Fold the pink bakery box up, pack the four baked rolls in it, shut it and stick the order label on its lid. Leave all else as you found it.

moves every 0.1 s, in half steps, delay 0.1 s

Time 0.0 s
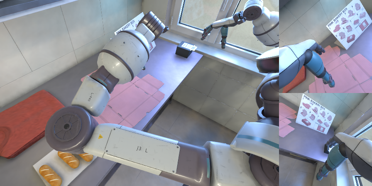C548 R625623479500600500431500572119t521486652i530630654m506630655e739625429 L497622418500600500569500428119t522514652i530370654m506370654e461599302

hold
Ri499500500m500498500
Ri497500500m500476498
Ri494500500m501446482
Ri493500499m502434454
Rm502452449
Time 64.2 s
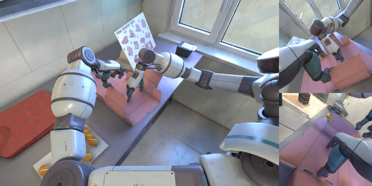C548 R501681412499600500434499425070t521495652i521616655m509554590e618670439 L473646404508599509433512427033t524479638i524405639m509446593e459623275

Rm500500501 L496504502
hold
hold
hold
R498530500 L509508481502500504500t501497496i501504496
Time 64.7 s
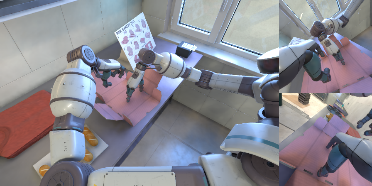C548 R501681412499600500434499425070t521495653i521616655m509554591e618670439 L473646403508599509433512427033t524478638i524405639m509446593e459622275

R498534500 L521514456507500508500t500495496i501505496e502498436
L535522425513500513500t500496496e507498395
L546526405515500517500i501503499e515496369
L551530396517500519500t500499500i500503500e525492358
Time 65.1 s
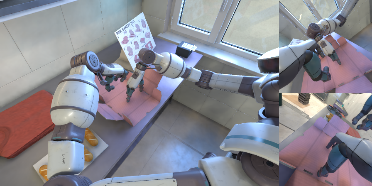C548 R501681412499600500434499425070t521494653i521616655m509554591e618670439 L478648395502599514432512427026t524474634i525409635m509446593e460622263

R500534502 L551528396517500519500t500499500i500503500e533482360
L551530396515500517500i500501500e541476359
L548532403515500517500t500496499i500503499m500500499e547468371
L528540432t500499500i500501500m500500499
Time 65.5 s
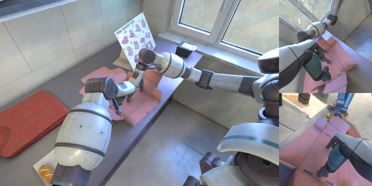C548 R501681412499600500434499425070t521494653i521616655m509554591e618671439 L489653373487596526431510428024t524473633i525412635m509446593e466619232

L506544466504502504500t500499500i500502500
L493534492i500499500m500500501
Li500499500m500500501
hold
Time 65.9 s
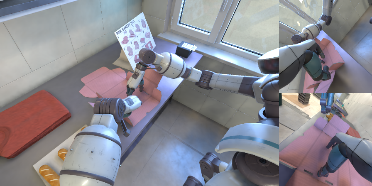C548 R501681412499600500434499425070t521495653i521616655m509554591e618671439 L492660363481593531430510429021t524471633i525414635m509446592e472616219

hold
L496516502t500497500i500503500
L496532504t500495500i500505500
L496550504
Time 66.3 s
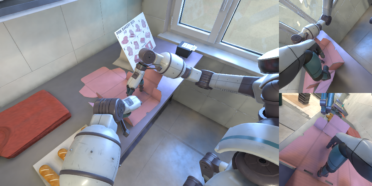C548 R501681412499600500434499425070t521495653i521616655m509554591e618670439 L492661363482593531430510429021t524471633i525414635m509446593e472616219

L498558504t500497500i500505500
L498554504i500505500
L498540504t500499500i500505500
L498522504t500498500i500505500
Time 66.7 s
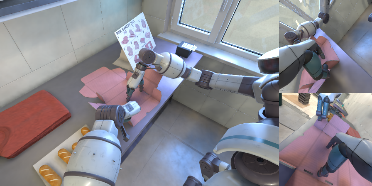C548 R501681412499600500434499425070t521495653i521616655m509554591e618670439 L492672363482593531430510429013t524466633i526420635m509446593e472619219

L498510504t500497500i500505500
L498504504t500496500i500505500
L498502504t500496500i501505500
L498502506t500497500i501505500
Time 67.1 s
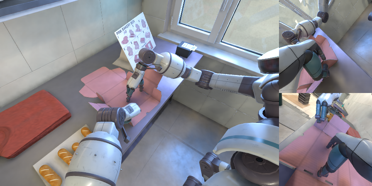C548 R501681412499600500434499425070t521495653i521616655m509554591e618670439 L493674363482593531430510429007t524463633i527426635m509446593e472620219

Lt500496500i501505500
L498504504t500496500i500505500
L498504504t500495500i500504500
Lt500495500i500503500
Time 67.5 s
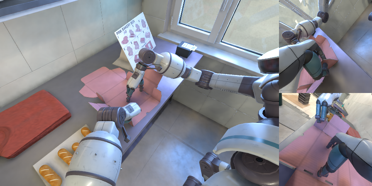C548 R501681412499600500434499425070t521495653i521616655m509554591e618670439 L493674364482593531430510429000t524459634i528432635m509446593e472620220

Lt500495500
Lt500499499i500501499m500500499
Lt501496497i501505497m500500497
Lt502492495i502508495m500501496
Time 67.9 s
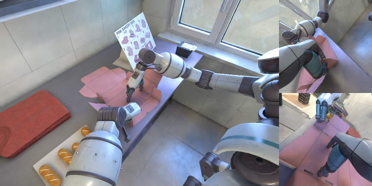C548 R501681412499600500434499425070t521495653i521616655m509554591e618670439 L493674364482593531430510429000t524455634i528434636m509445593e472620220

Lt502491495i502509495m500500496
L498502502t501490495i502509495m500500496
Lm500500496
Li501509495m500500496
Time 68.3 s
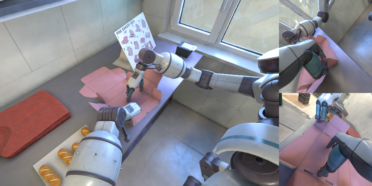C548 R501681412499600500434499425070t521495653i521616655m509554591e618670439 L493674364482593531430510429000t524455633i529436635m509446588e472620220

L494498506498500496500m500500496
L489494511496500494500
L483492515494500494500m500500496
L479490519491500493500
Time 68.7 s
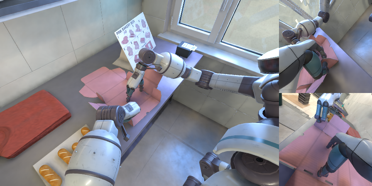C548 R501681412499600500434499425070t521495653i521616655m509554591e618670439 L492673365483594529431510428000t525455633i531436635m509446583e471621221

L476490524491502491500
L472492526489502489500m500499498e483504539
L468494528489500489500
L466498530489500489500
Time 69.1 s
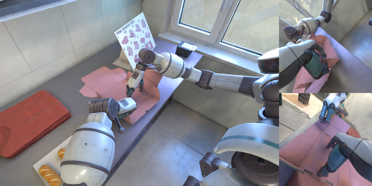C548 R501681412499600500434499425070t521495653i520616655m509554591e618670439 L489672368490597523431510428000t525455633i531436635m509445580e469622228

L466504530489500489500
L466508530489500489500
L468514530489500489500
L470518528489502489500
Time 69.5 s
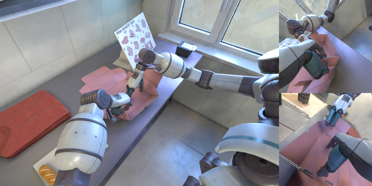C548 R501681412499600500433499425070t520495653i519617655m509554591e618670439 L483671373498599516432510427000t525455633i531437635m509445579e466625237

L472522524489502491500
L474524524491500491500
L477526520491500491500
L479528517491500493500t501489495
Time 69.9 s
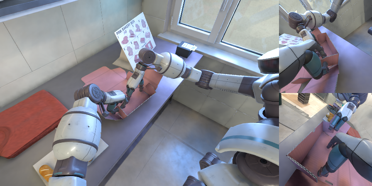C548 R501681412499600500433499425070t520495653i519617655m509554591e618670439 L479674377506599509433510427000t525455633i531437634m509445579e464628246

L483528515493500492500
L485526511496500494500
L486524507496502496500
L490520507
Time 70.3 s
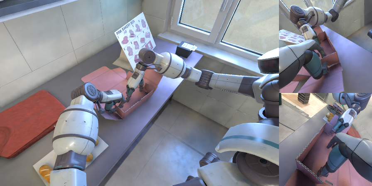C548 R501681412499600500433499425070t521495653i520617655m509554591e618670439 L476677380511599504434511426000t526455633i531436634m509445579e463631251

hold
L494512502500500500500
L496512500
hold
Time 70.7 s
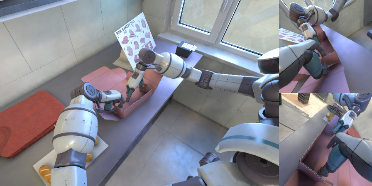C548 R501681412499600500433499425070t520495653i519617655m509554591e618670439 L475678381512599503434510426000t526454633i531436634m509445579e463631253

Lt501492496i499507496
L496510500t500497499i499502499
L498506498t500501500i501500500
L502500496502500502500i501500500
L506496494504500504500t500501500i501499500e501486480
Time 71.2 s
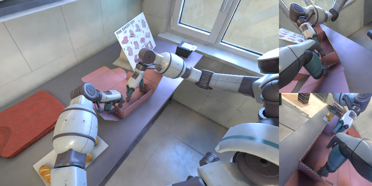C548 R501681412499600500433499425070t521495653i520617655m509554591e618670439 L475678380512599503434510426000t526455633i530436635m509445579e463631252

L509490489507500508500t500501500i500499500
L513484487509502509500t500503500i500496500m500500501
L517482485511500509500t499508500i499490500m500501505
L521480483511500509500t499510500i498486501m500500507
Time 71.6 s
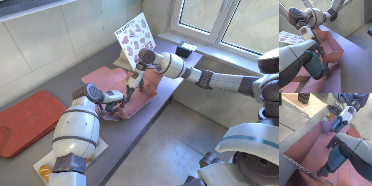C548 R501681412499600500433499425070t521495653i520617655m509554591e618670439 L478675378506600508433510426000t526457633i531434635m509445579e463628247

L513470487507500508500t499511502i497487501m500500507
L504458496t499510502i497489501m500500507
L487446511t499507500i496492500m500501506
L472444524m500501505
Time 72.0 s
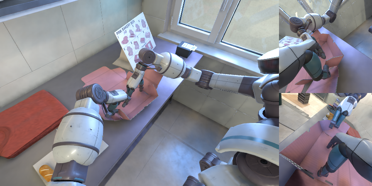C548 R501681412499600500433499425070t521495653i520617655m509554591e618670439 L481668375501599513433510427018t525470635i528418636m509445588e464625241

L449466545494500496500t500500498m500500503e484494559
L426490563489500493500t500498499e482500585
L417506574489500491500e483506601
L415508576489500493500e487506605
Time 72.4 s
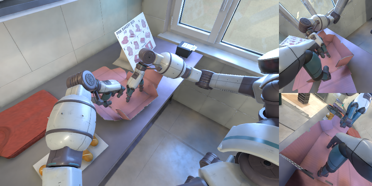C548 R501681412499600500433499425070t520495653i519617655m509554591e618670439 L471659383504599510433510427022t524472633i525413636m509446593e461624253

L415506574490500495500e491502609
L417506572490500495500e495494611
L430508561492500497500
L449508544494500498500
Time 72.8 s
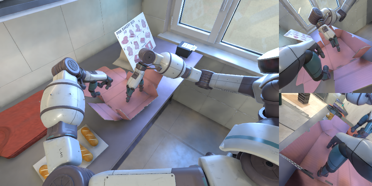C548 R501681412499600500434499425070t521495653i520617655m509554591e618670439 L454660398510599502433509426021t524471633i525413636m509446593e460625275

L472506524496498500500
hold
hold
hold
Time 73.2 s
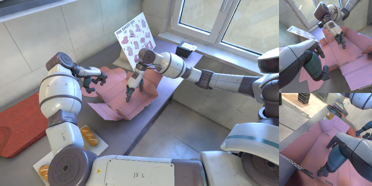C548 R501681412499600500434499425070t521495653i520617655m509554591e618670439 L448660403512599499433507426021t524471633i525413636m509446593e460624285

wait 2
L496506502
hold
L496506504
L496506504
hold
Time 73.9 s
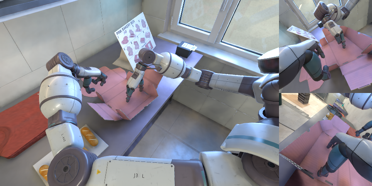C548 R501681412499600500433499425070t521495653i520617655m509554591e618670439 L448660403511599500434507426021t524471633i525413636m509446593e460624285

hold
L496514504t500497500i500504499
L496524504500502500500t500495500i500505500
L496538506i501505500
L496546506i501505500
